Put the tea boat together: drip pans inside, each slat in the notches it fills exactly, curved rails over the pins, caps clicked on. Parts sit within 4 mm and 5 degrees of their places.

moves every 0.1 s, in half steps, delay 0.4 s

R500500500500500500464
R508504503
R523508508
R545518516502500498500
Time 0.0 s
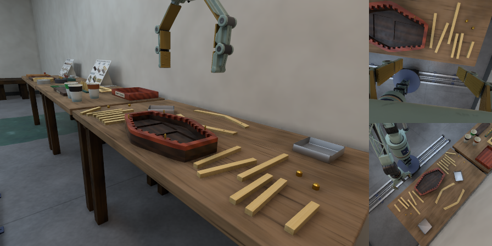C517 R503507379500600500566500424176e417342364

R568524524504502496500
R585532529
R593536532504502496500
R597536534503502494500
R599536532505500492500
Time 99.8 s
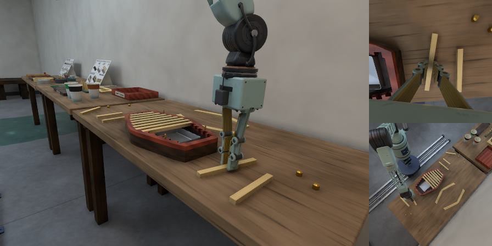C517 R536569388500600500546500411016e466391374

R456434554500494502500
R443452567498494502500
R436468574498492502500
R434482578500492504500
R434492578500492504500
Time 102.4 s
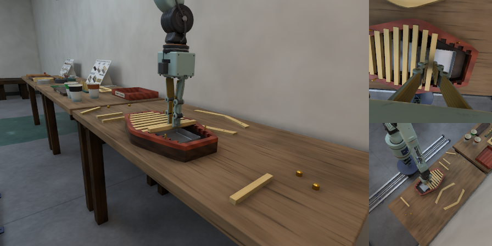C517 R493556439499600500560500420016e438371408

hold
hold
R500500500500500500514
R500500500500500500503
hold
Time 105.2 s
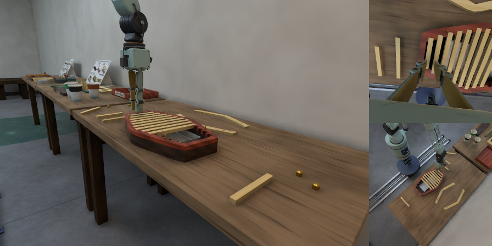C517 R447552485501600499563498423028e407367439

R453530544
R470536529
R487528515
R498520504
R502510500
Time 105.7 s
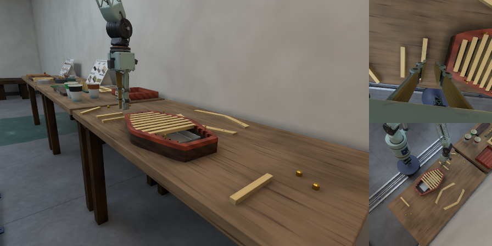C517 R427556504501600499565498424028e395371452

hold
R500500500
hold
hold
hold
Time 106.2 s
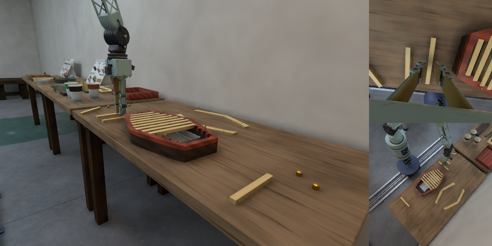C517 R423563508500600500565499424028e394376457

R500510500
R500520500
R500526502
R498524500
R498520500
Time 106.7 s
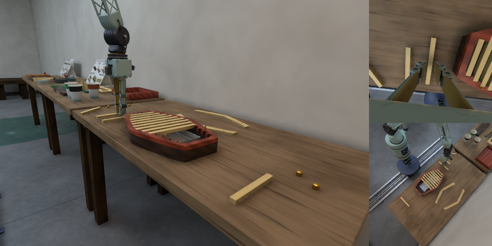C517 R423563508500600500565500424028e394376457

R500512500500498500500
R500504500
hold
R500500500
R500500500500500500472
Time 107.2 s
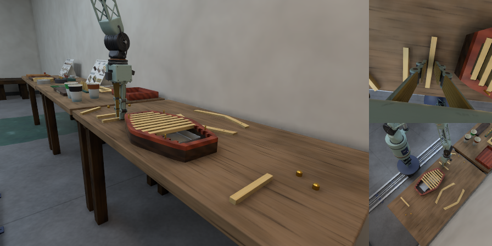C517 R423569508500600500565500424028e396380460

hold
hold
hold
hold
hold
hold
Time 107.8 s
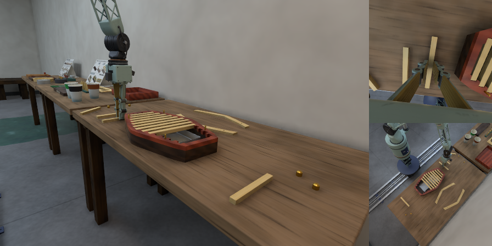C517 R423570508500600500566500425017e396381460

hold
R500486500
R504470498
R513446487
R524432474
R543430456498502502500
R558442443
R567460432498502502500
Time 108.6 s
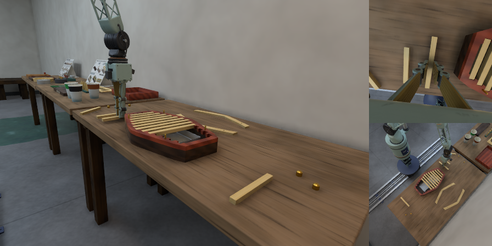C517 R423566508500600500566500425016e395378459

R570470428498502500500
R574482426498502498500
R574488426496502498500
R572490424496502498500
R572494424498502498500
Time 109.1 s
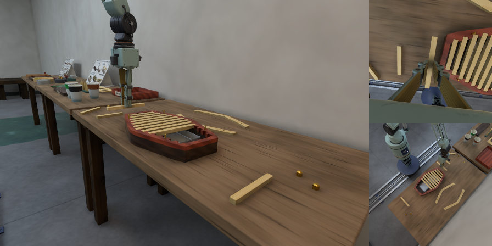C517 R436550496499600501565501424016e400366443

R574498426498502498500
R576502425498502498500
R576502425
R574502426498502498500
R574504424498504496500
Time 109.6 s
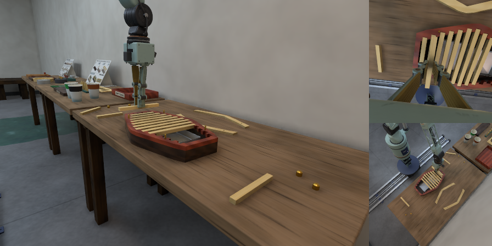C517 R455546475499600501564501423016e412363429

R574506424
R572506426
R572508428496502498500
R567510434
R558514443498502498500
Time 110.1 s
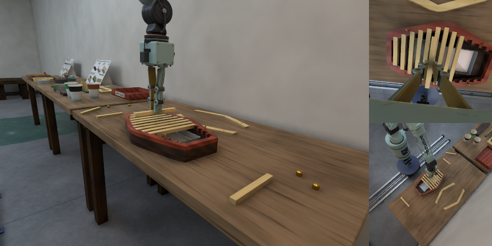C517 R476547455499600501562502422016e424364415

R543520458
R526526472
R513522487
R504516498
R500510502
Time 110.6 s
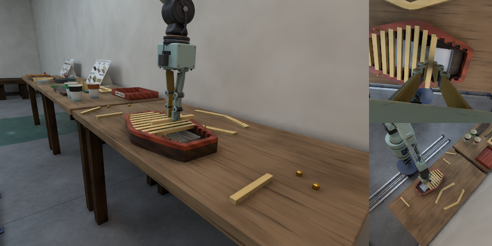C517 R494549436498600501561502421016e436367404

hold
hold
R500508500
R500516500
R500520500
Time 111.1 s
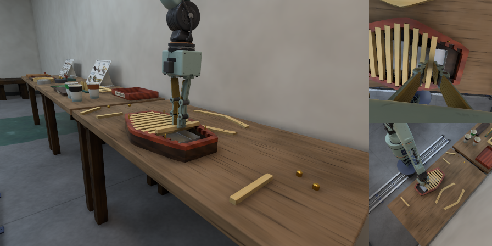C517 R498554433500600500561500421016e440371403

R500516500
R500514500
R500512500
hold
hold
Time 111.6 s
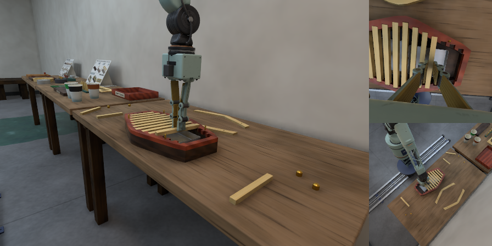C517 R497557433499600500561500421016e442373404

hold
R500502500500500500514
R500502500500500500503
hold
hold
R498500500
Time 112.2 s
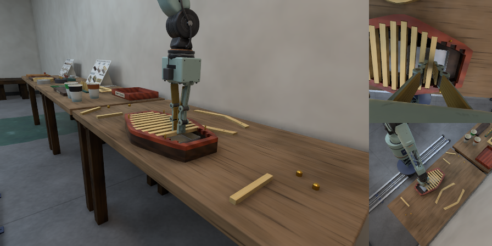C517 R498559433500600500561500421016e443374404

hold
hold
hold
hold
R502486496
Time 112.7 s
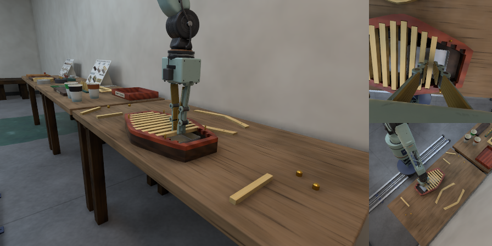C517 R497559433500600500561500421020e443374404

R509474487
R527470462500498500500
R547478434500498500508
R559486417
R563490411500498500500
R563496411
R565496408498498498500
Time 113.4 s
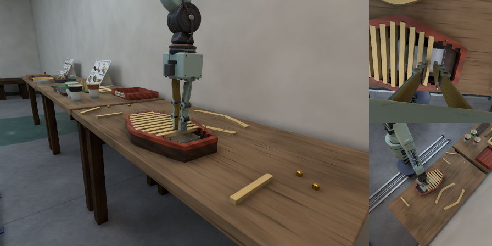C517 R500555429500600500561500421020e442371401

R565498408498498498500
R565500408498498498500
R563504409498498498500
R563506411
R563508411498498498500
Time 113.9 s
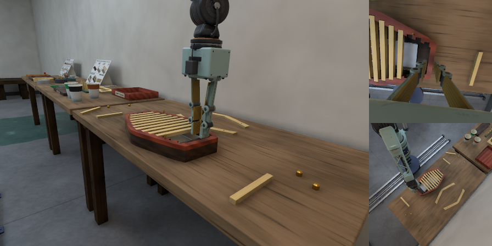C517 R517552405499600501563501422028e450373384

R563512411
R557520417498498496500
R550524430
R534530451
R521536468
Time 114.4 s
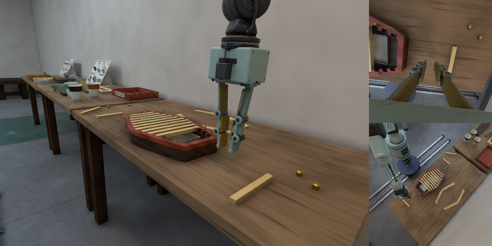C517 R534553380499600501564502423028e459379367

R509530485
R504520496
R500510502498498498500
hold
hold
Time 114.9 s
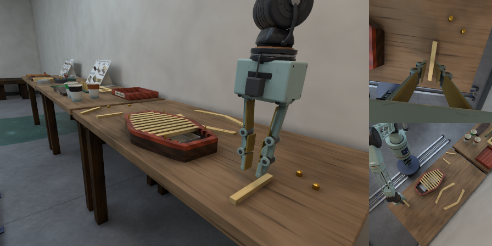C517 R545560363499600501565502424028e467388357

hold
hold
R500510500
R500520500
R502528500
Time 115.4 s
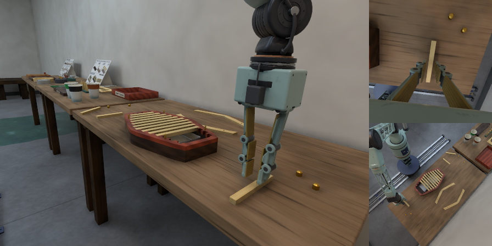C517 R546563363500600500566500424028e468390357

R500526500
R500518498
R500510500
hold
R500502500
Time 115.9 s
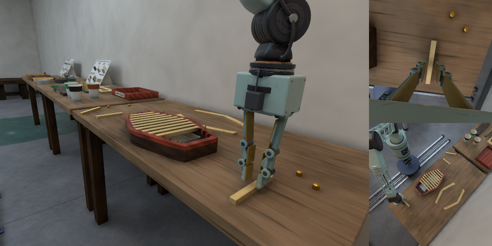C517 R546567363500600500566500424028e469393357

R500500498500500500472
hold
hold
hold
hold
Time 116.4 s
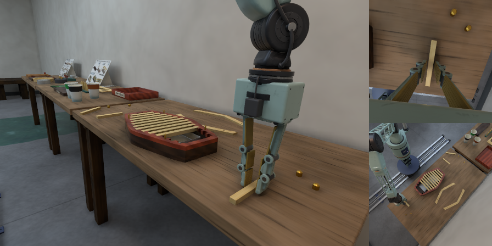C517 R546569363500600500566500424028e470394357

hold
hold
hold
R500488502
R498470502
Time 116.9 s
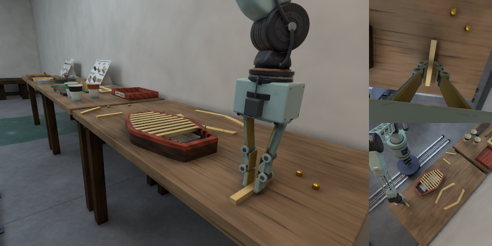C517 R546569363500600500566500424016e471394357

R493444511
R486428523
R469426543
R457436562498502502500
R450454574
R444470581500502504500
R441482583500502504500
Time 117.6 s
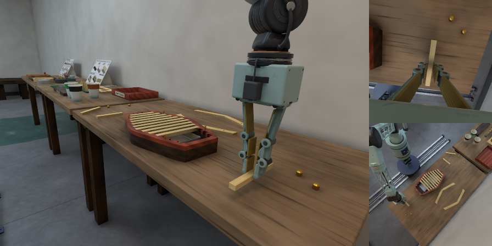C517 R544559365501600501565500424016e465386358

R441488585502502504500
R441494585502502502500
R441500585502502502500
R439500587502502504500
R443502585502502504500
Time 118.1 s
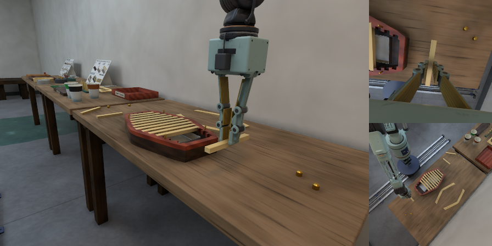C517 R531547385501600499564499423016e454374371

R441500585502502504500
R443500583502502502500
R448504575502502502500
R459510562502502502500
R473524536
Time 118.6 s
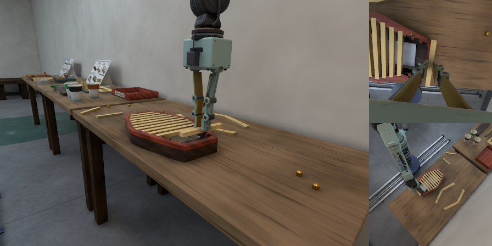C517 R515547408501600499562499422016e445369386

R489536515
R498532504
R500520500
R500508500
R500504500
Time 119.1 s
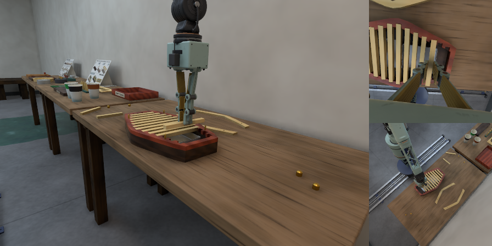C517 R502549426501600499561499421016e440368398

hold
hold
hold
R500506500
R500514500
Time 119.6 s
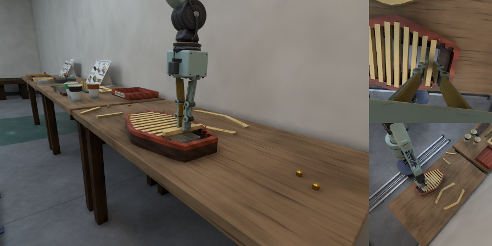C517 R502554426500600500561500421016e443371399

R500520500
R500518500
R502514500
R500510500
R500506500
hold
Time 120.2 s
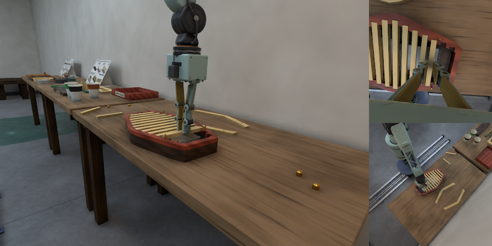C517 R502557426500600500561500421016e444373399

hold
R500500500500500500514
R500500500500500500503
hold
hold
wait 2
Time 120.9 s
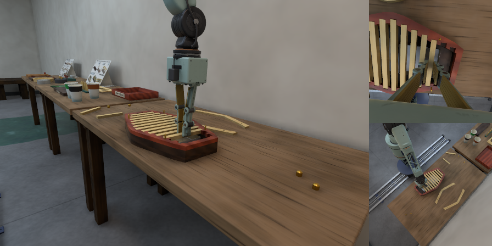C517 R502559426500600500561500421016e445375400

R496488502
R489476509
R466474529500496500500
R444480551500492500508
R427486564500490500500
R420488571500488500500
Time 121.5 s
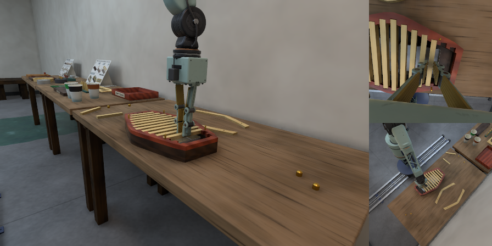C517 R502558426500600500561500421020e445374400

R420494573500488502500
R420496571500488502500
R420498571500488502500
R418498571500488504500
R420498571502488504500
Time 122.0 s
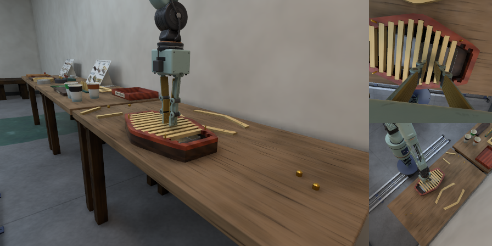C517 R487553440501600500566499425028e433367408

R422498571502490504500
R420498571502490504500
R418500573502488502500
R420500571502488502500
R420500571502488504500
